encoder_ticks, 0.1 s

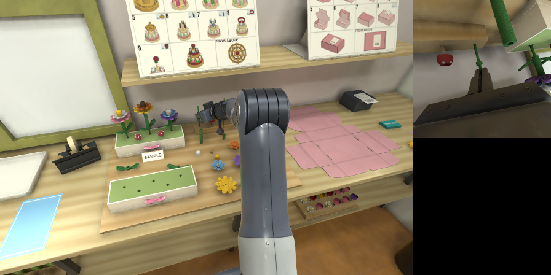R joints 12 50 66 71 37 -92, 761 -16 115, 73 43 -53, -51 86 0, 5. Torso joints 360. Base. Head -14 41. Camera 23 133 634, 73 -18 -66, -24 -97 0
2181,2621,2801,2855,2466,996,5,360,0,0,2048,1887,2517

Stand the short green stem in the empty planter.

2180,2612,2797,2840,2470,1015,0,360,0,0,2048,1887,2517
